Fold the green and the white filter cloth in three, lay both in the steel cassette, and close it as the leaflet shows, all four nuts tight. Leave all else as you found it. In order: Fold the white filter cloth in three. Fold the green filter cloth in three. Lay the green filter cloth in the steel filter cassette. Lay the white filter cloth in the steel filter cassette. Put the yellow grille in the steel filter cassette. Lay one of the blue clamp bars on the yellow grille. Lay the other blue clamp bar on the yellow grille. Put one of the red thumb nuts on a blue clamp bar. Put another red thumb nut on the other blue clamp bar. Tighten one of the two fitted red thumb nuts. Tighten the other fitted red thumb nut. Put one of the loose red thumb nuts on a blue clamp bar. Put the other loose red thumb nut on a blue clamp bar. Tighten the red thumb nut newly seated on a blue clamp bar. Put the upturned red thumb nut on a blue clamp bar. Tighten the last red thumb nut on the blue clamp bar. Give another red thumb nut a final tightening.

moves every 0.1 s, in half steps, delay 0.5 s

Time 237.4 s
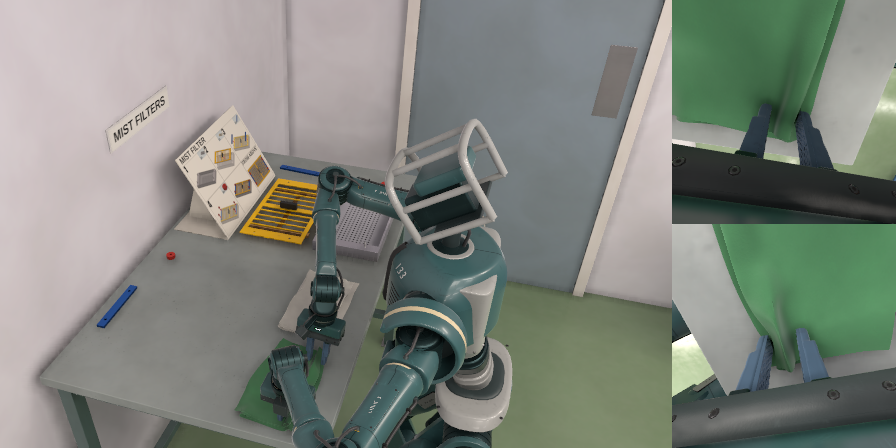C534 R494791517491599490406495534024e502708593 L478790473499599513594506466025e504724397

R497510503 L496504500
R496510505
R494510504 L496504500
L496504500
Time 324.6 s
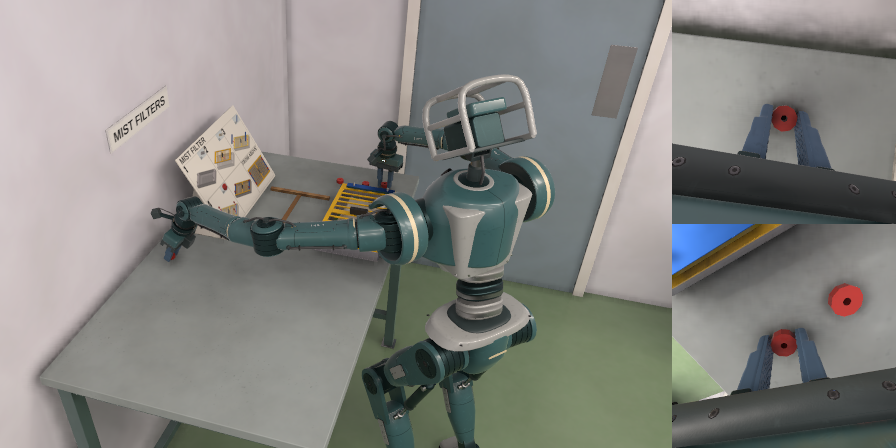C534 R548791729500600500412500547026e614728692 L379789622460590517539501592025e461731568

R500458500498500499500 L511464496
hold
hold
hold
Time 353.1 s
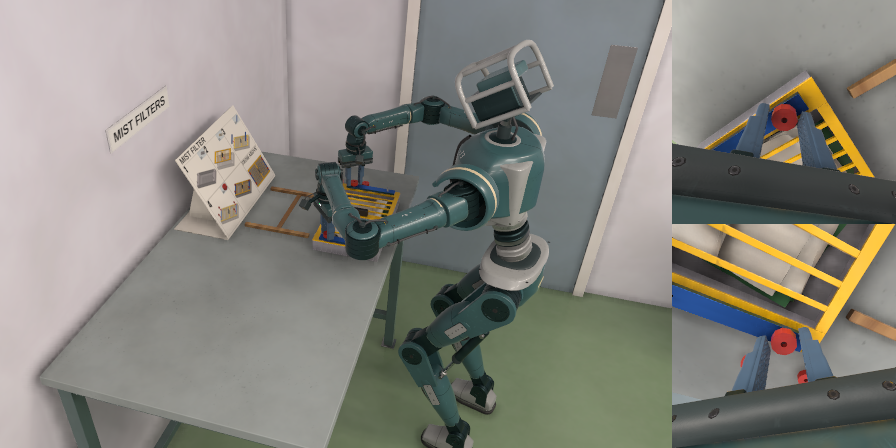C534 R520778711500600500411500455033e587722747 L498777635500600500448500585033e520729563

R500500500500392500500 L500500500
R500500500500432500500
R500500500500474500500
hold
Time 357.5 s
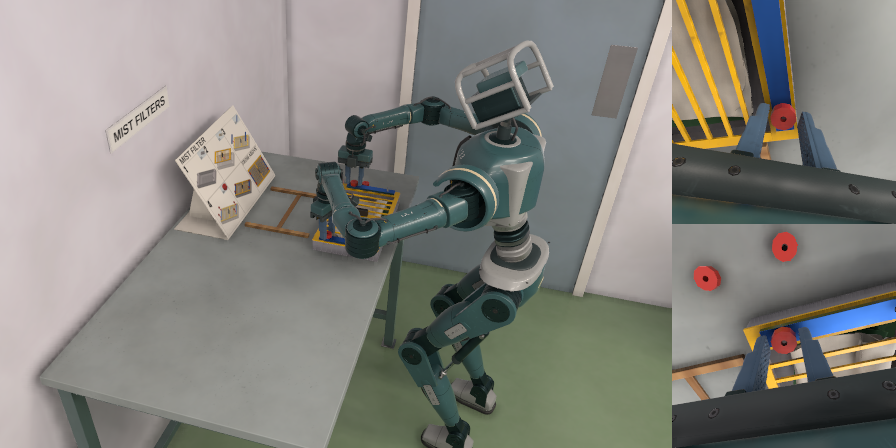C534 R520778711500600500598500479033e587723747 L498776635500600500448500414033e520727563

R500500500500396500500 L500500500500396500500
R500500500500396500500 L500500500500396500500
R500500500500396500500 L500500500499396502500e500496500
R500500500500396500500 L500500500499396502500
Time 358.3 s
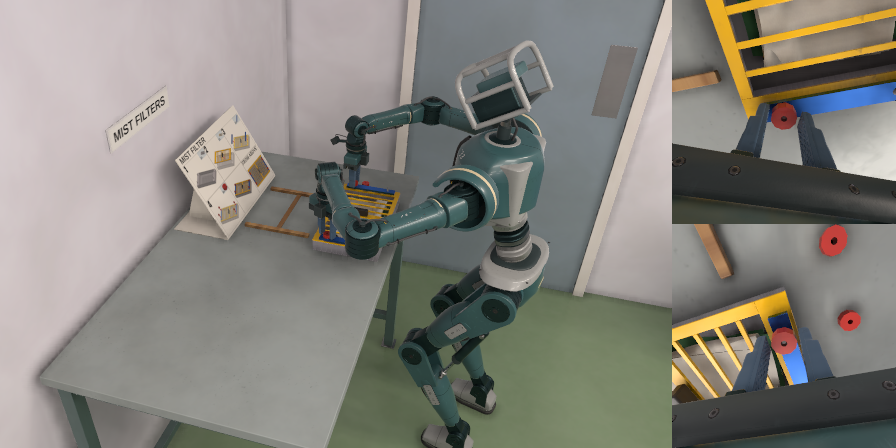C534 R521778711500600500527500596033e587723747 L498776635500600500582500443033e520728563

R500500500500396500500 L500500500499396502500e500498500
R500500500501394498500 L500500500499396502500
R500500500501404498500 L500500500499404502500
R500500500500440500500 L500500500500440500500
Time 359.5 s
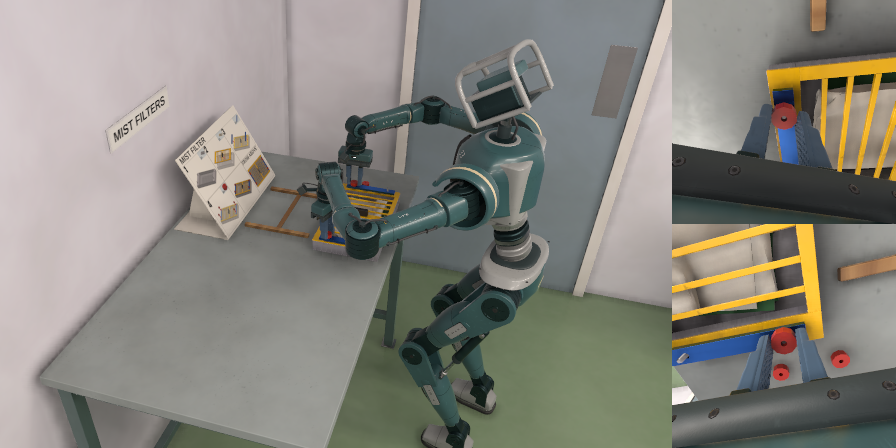C534 R521778711500600500406500533026e587722747 L498776635500600500563500577026e520728563

R500500500502604501500 L500500500501602498500
R500500500502604501500 L500500500501604498500
R500500500502602501500 L500500500499604497500
R500500500502604501500 L500500500499604497500
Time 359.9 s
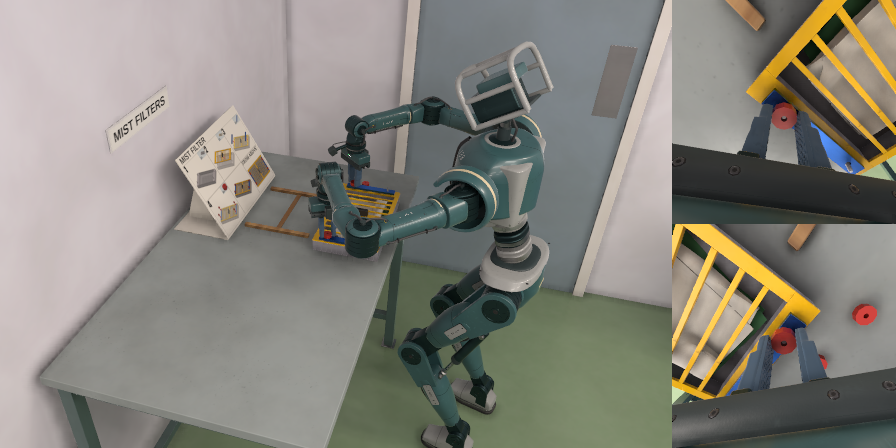C534 R521778711500600500452500588026e587723747 L498776635500600500599500515026e520727563

R500500500502604501500 L500500500499602497500
R500500500502602501500 L500500500499602497500
R500500500500604500500 L500500500499602497500
R500500500500606500500 L501500498499604497500
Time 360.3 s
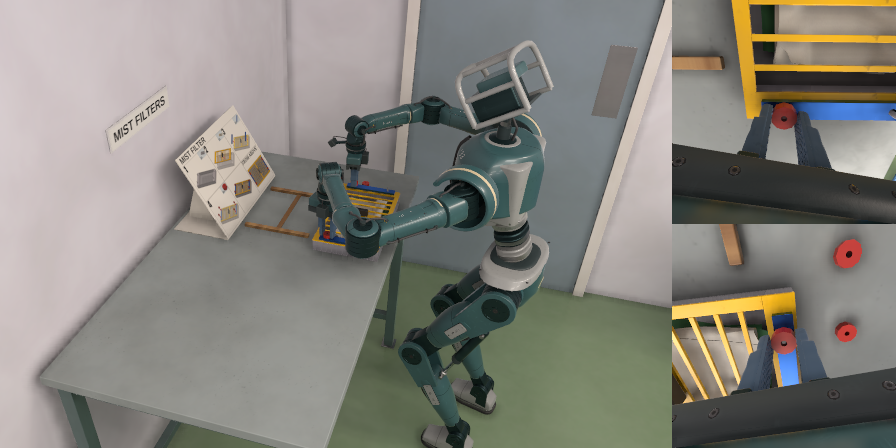C534 R521778711500600499525500597026e587723747 L498776635499600500583501444026e520727563

R500500500500598500500 L501500498499598497500
R500500500500564500500 L501500498498564499500
hold
hold
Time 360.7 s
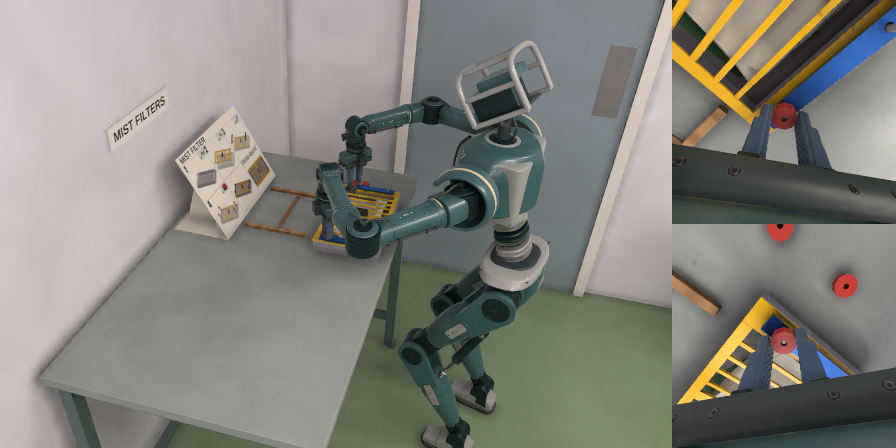C534 R521778711500600500584500554026e587723747 L498776635499600501523501403026e520727563

hold
R500500500502544501500 L501500498500542500500
R500500500502586501500 L501500498500584500500
R500500500500604500500 L501500498498604499500e499494502
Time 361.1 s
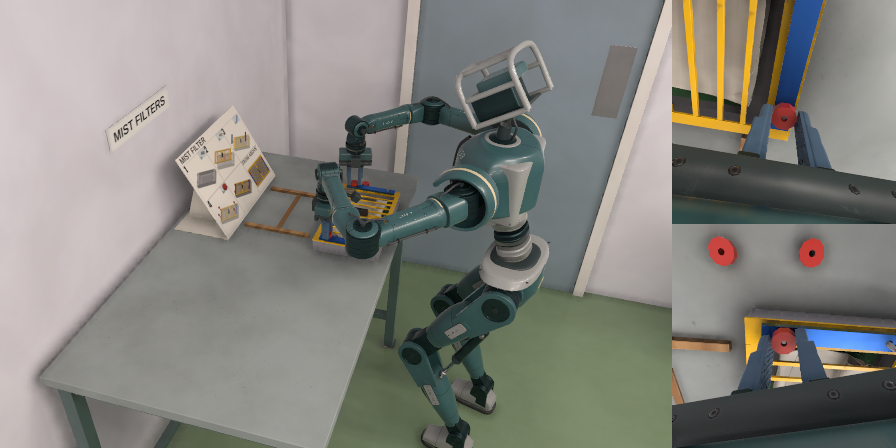C534 R521778711500600500600500502026e587723747 L498776635500600500469500405026e520728563

R500500500499600502500 L500500500498600499500
R500500500499566502490 L500500500500566500500
R502500501500526500490 L500500500500528500500
R502500501500506500490
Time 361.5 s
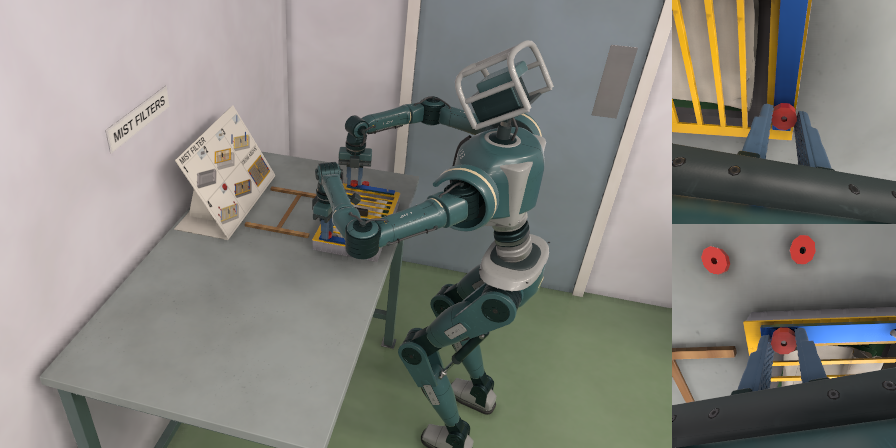C534 R521778711500600500598500482026e587723747 L498776635500600501452500412025e520728563

hold
hold
hold
R502500501501502498515 L500500500500500500515
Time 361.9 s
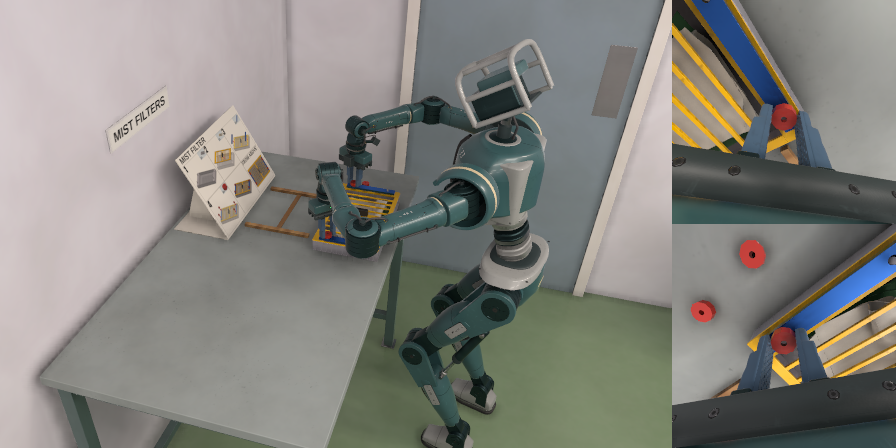C534 R520778711499600500575500433026e587723747 L498776635500600500413500451026e520727563

hold
hold
hold
R500484500500488500506 L500486500500488500505
R500458500500466500500 L499460502500468500500
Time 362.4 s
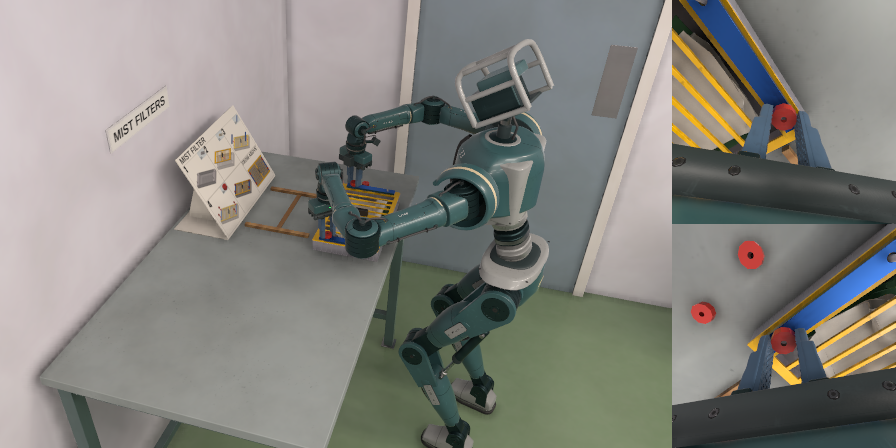C534 R520778711499600500574500433025e587723747 L498776635500600500412500452026e520727563

R517446510500458500500 L506448520500452500500
R547456527500468500500 L518458549500448500500
R571474547500482500500 L529476578499450502500
R585488555498492499500 L535492594499454502500e469494580
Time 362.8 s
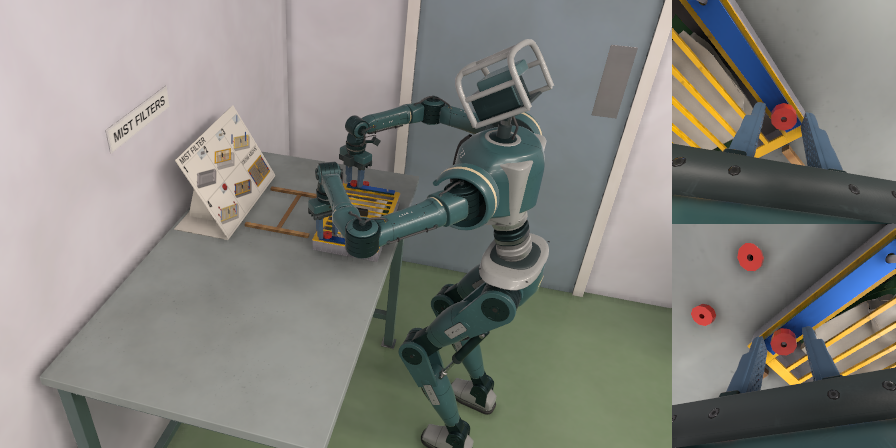C534 R521778711500600500574500433045e587723747 L498776635500600500413500451045e520727563

R590496558 L534502600500458500503e472492588
R595498557 L533504602500460500500e477496597
R594498559 L535504603502460501500
R594498559 L538504602501458503500
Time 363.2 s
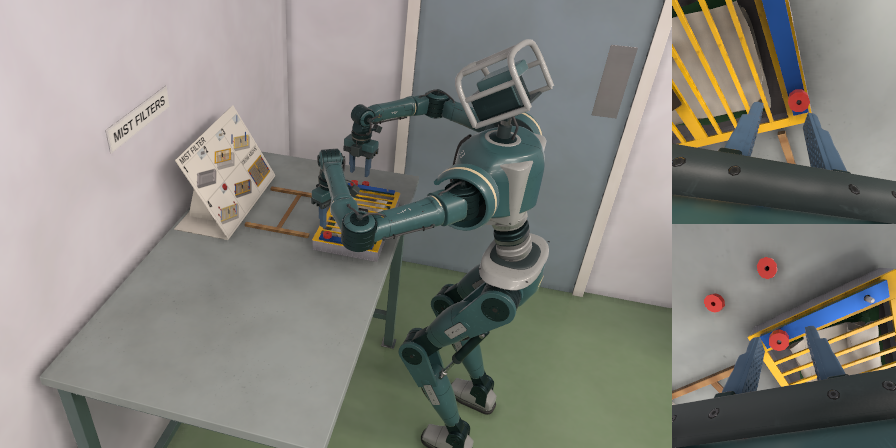C534 R527769715500600500588501453046e591718751 L500767642500600500434500425045e518725568

R595498557 L538504602502458501500
R595500557e606496532 L535504603500460500500
R593500557 L535504603500460500500
R592498558 L536504601501460503500
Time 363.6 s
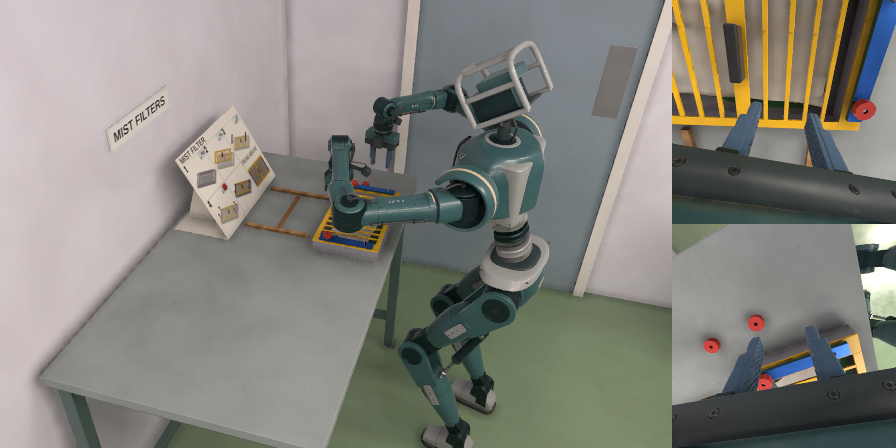C534 R546768727499600500589500455046e608719765 L508767663500600499459500409048e512724586

R595498557 L536504601501460503500
R593498557 L536504601502460501500
R593498557 L535504603502460501500
R592498558 L535504603502460501500
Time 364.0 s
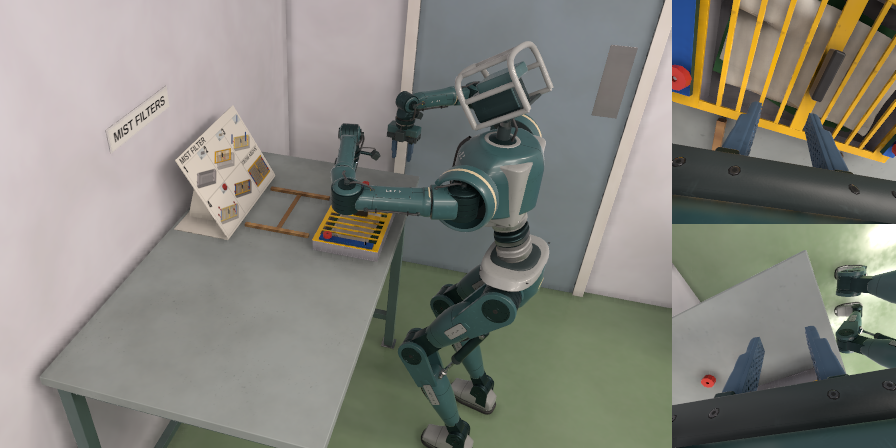C534 R565767739499600500589500455046e630719774 L515768685500600499488499401048e511724608

R592498558 L536506601502460501500
R593498557 L535514599502460501500
R589498555 L525530577502468501500
R582498552 L513550541
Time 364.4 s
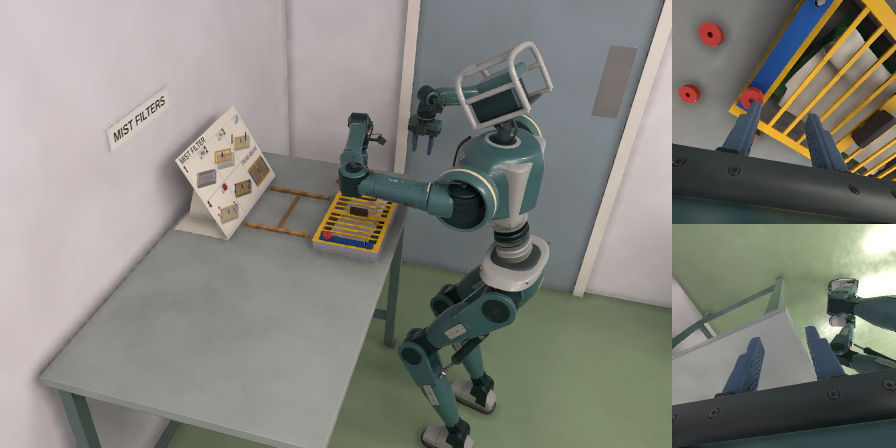C534 R585767752499600500589500455046e654720776 L523769706500600499518499402048e516724629

R560498538 L501548512
R529500517 L497528501502500501500
hold
hold
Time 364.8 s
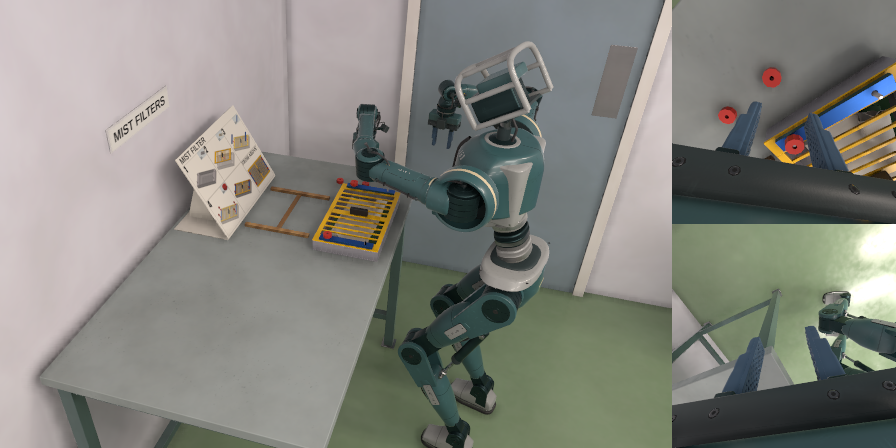C534 R604766764500600500589500455046e677722770 L531771727501600499545499411048e529723650

hold
L500522504500528500500
L502544510500550500500
R500500500 L503552508500540500500
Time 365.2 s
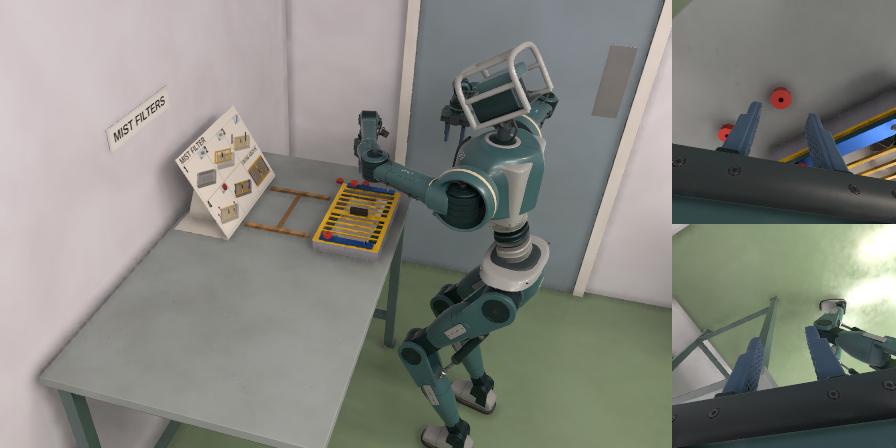C534 R615766770500600500589500455046e689722764 L532779730500600500549500413048e533727655

L502544505500516500467
L500526500
L500510500
hold
L500500500
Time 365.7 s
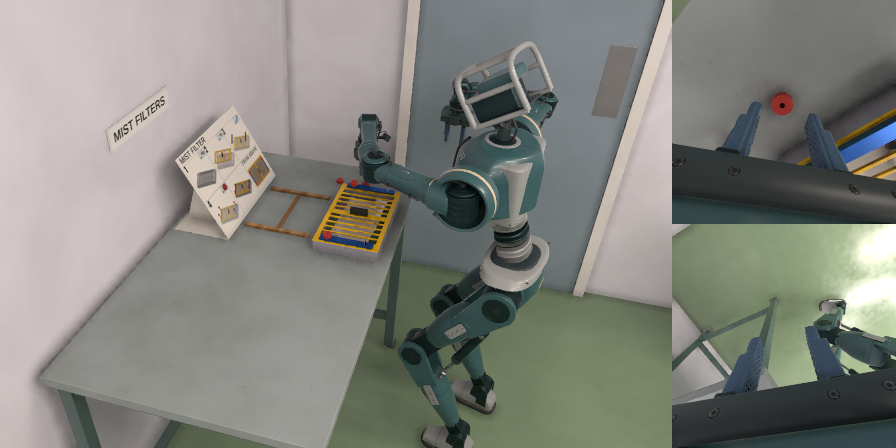C534 R615766770500600500589500455046e689722764 L532783731500600500532500405048e534729656

hold
hold
hold
R469504491500472500500 L500472500
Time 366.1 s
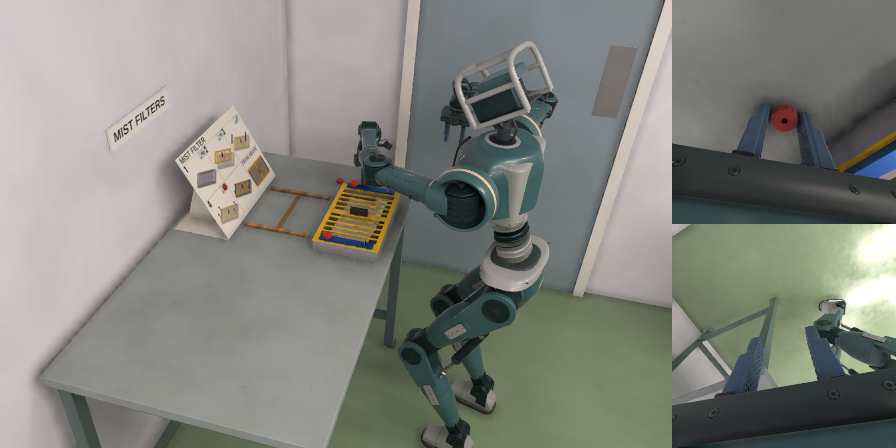C534 R615766770500600500589500455046e689722764 L532789731500600500525500403027e535732656

R436508481500442500500 L499442497
R414510473500424500500 L499416488
R406510469500418500500e409494536 L499412473
R405510469500414500500e401490531 L500432441
R404510470500414500500 L498462411
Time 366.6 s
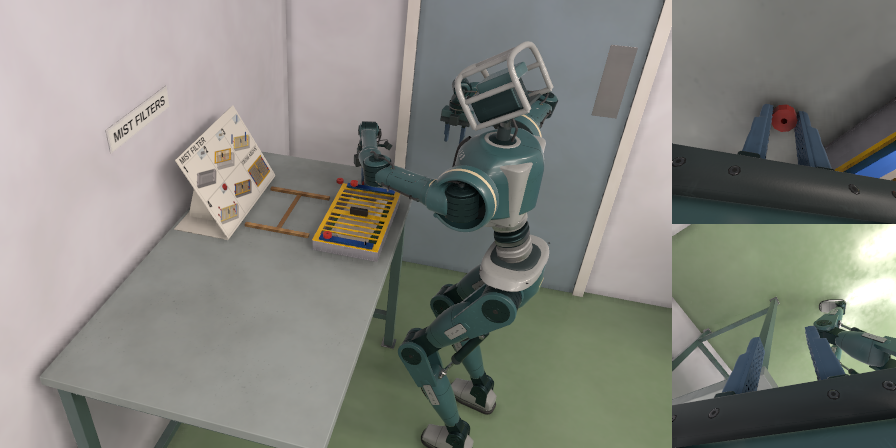C534 R614766770500600500590500456046e689722764 L532789731500600500526500403025e535732656

R404512470500414500500 L496486395
R405512469500414500500 L498492392
R405512469499414502500 L500498391
R406510469499416502500 L499498393
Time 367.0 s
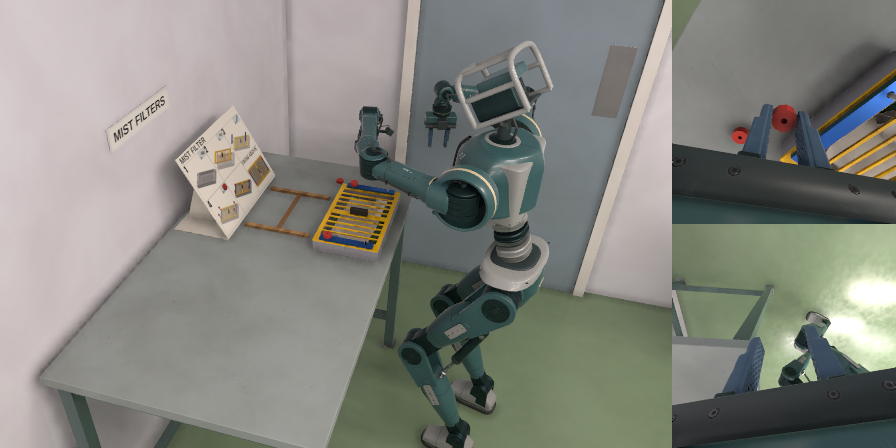C534 R596768764500600500599500510046e673722771 L532772728500600500525500403025e532724653

R406510471500414500500 L498498392
R405512469500414500500e402500485 L498498390
R405512469499414502500e406496476 L498498390e484514399
R406510471499414502500 L499498393e491512402
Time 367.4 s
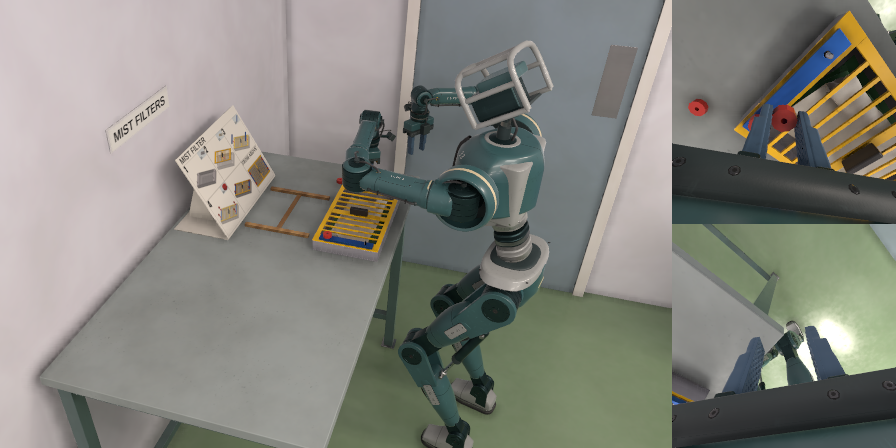C534 R576771758501600500574500567046e651721776 L531769706499600501525501403025e519723635

R406510471501414503500 L499498393
R406510471501414503500 L498496392
R405510469500414500500 L498496390
R405512469500414500500 L498498392
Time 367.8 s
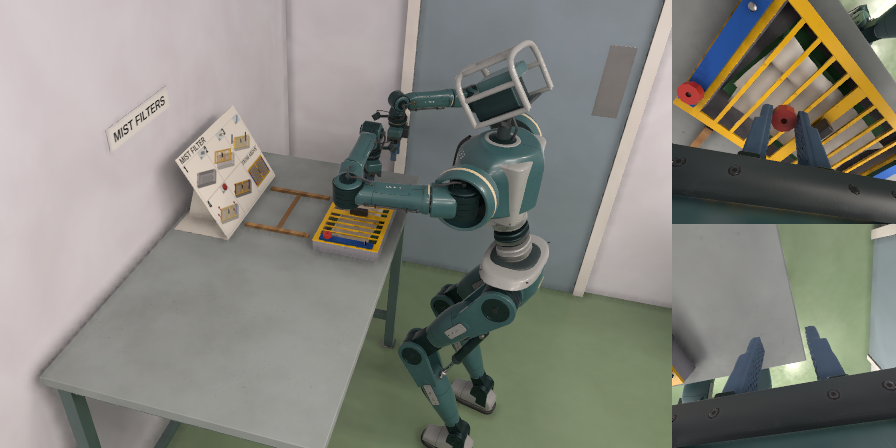C534 R556773751501600499521500598046e630722774 L531768683499600501525501403025e512724614

R404512470499414502500 L498498392
R407512472499416502500 L499498393499500497500
R414510473499422502500 L500496402
R423508477501430503500 L499498414
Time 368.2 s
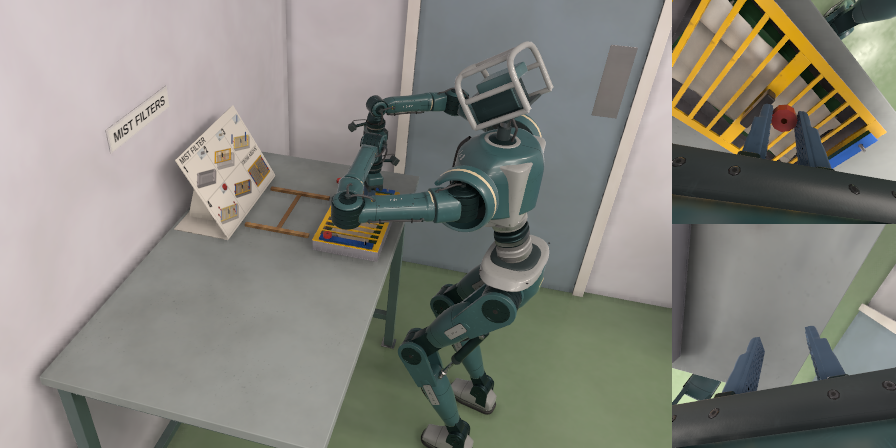C534 R536776745501600500460501592046e611723767 L531767661499600501526501403025e511725592

R453504488501458503500 L499500449
L500500480
hold
R500500504500500500500
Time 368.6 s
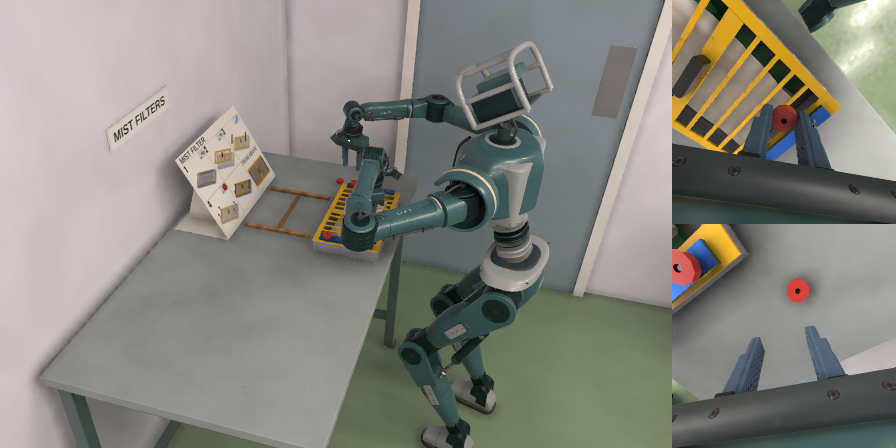C534 R517778738501600499414502551046e592724753 L530766638500600501526501403025e518725568

hold
hold
R501518498502498501500
R500534496501496503500
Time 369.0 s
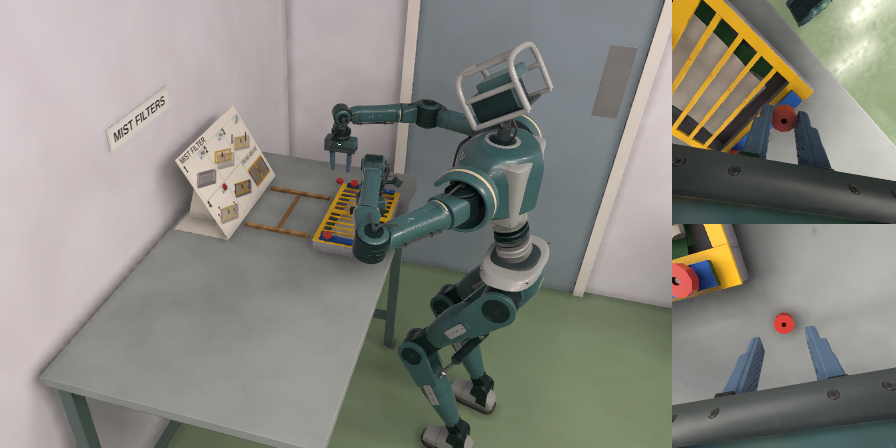C534 R509779735501600499404501528046e583724742 L530766629500600500526500403025e525725555

R498544495
R499542497500498500500
R499536497
R500530500
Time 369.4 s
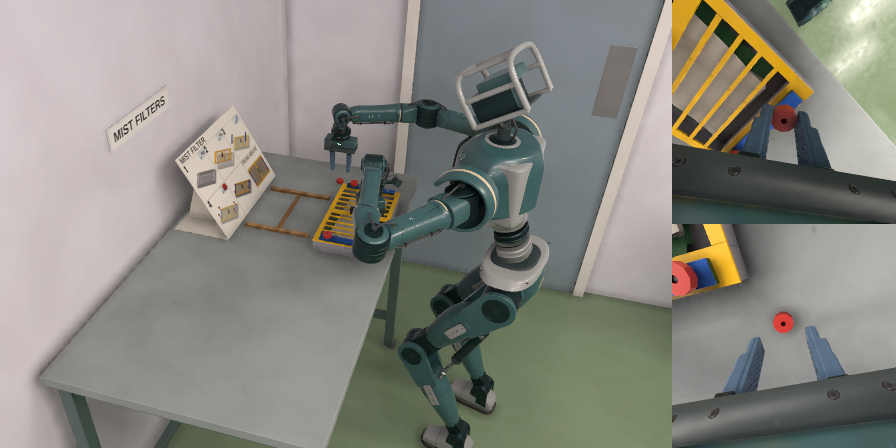C534 R508779735501600500404501528046e583724742 L530766629500600500526500403025e525725555

R499518502
hold
hold
R501500498500500500470
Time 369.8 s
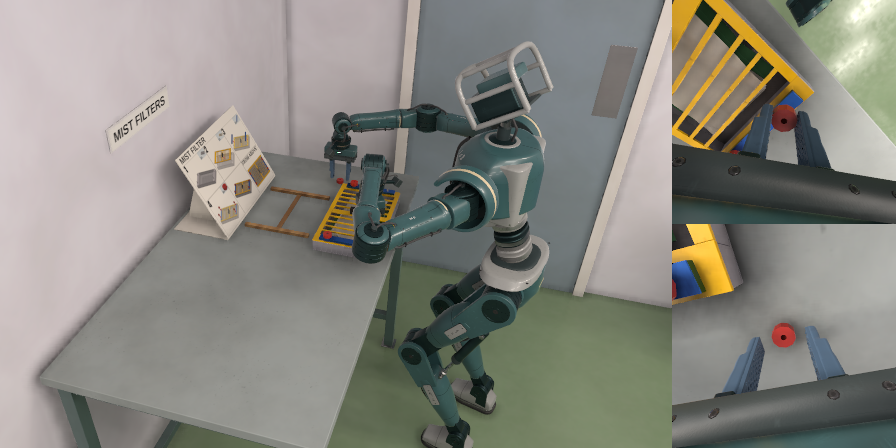C534 R508788734500600500403500525046e583728742 L530766629500600500526500403025e525725555

hold
hold
hold
hold
hold
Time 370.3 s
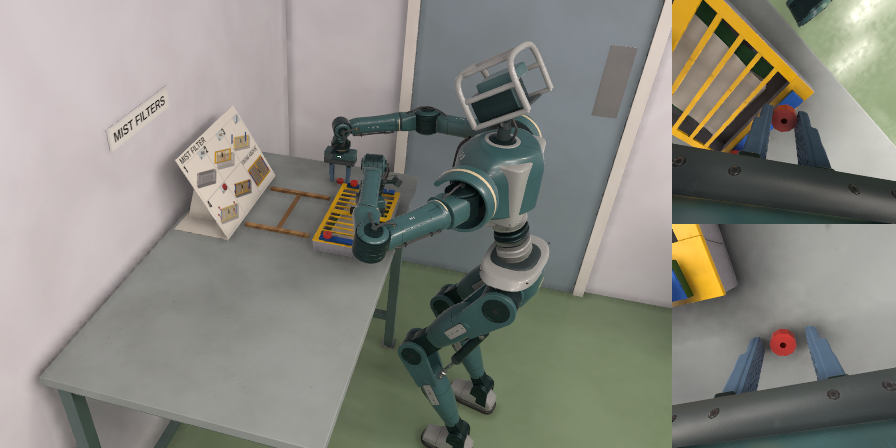C534 R508791734500600500403500525046e583730741 L530766629500600500526500403025e525725555

hold
hold
R500470500 L498504495500472500500
R503436499 L495510487500442500500e512492483
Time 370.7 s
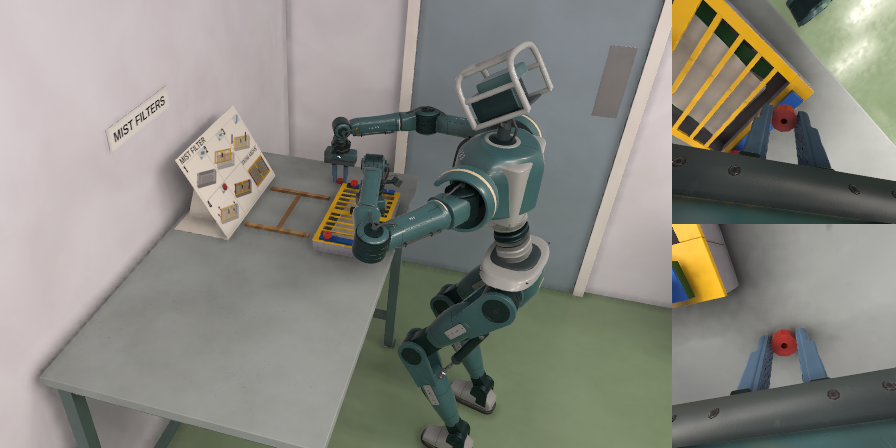C534 R508791734500600500403500525026e583730741 L530766629500600500526500403025e525725555

R504412495 L494512484500428500500e514494482
R512414488500494500500 L494512484499430502500
R522434481500470500500 L494512484499430502500
R528460475501442498500 L496512485500430500500
R536482468501424498500 L496512485500430500500
R542494464499418497500 L494512484499430502500
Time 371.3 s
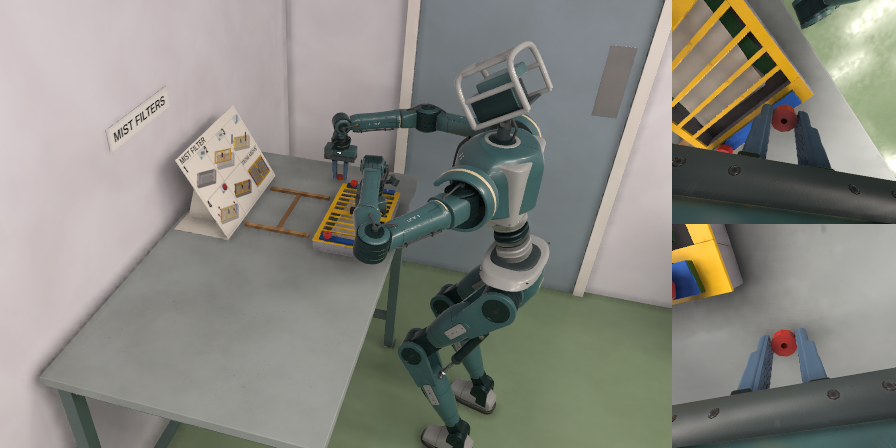C534 R508785734500600500403500525026e584727742 L529767628500600500544500410025e526724554

R546498459499414497500 L494512484499428502500
R547500458499412497500 L495510487500434500500
R548502456500414500500 L497506492500458500500
R549502458500414500500
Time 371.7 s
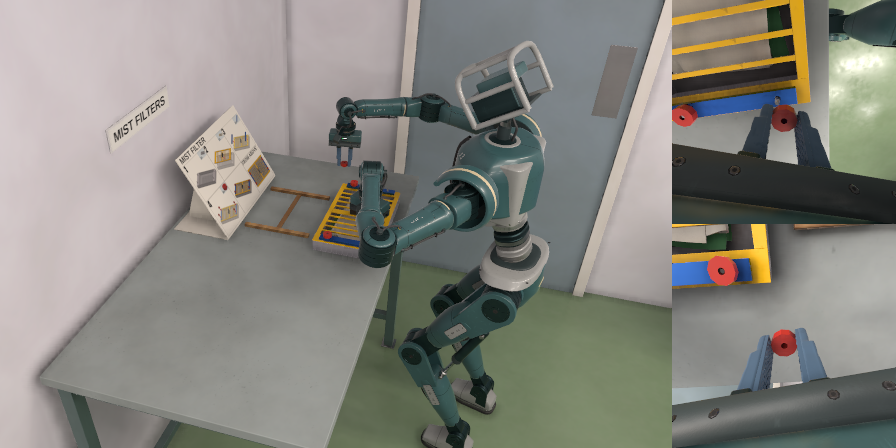C534 R512771731499600500400499504026e586720746 L528770625500600500583500444025e529724550

R549502458501414498500 L500500500
R547502458499414497500
R548502456499414497500 L498500499500500500500
R547500458501414498500 L500500500
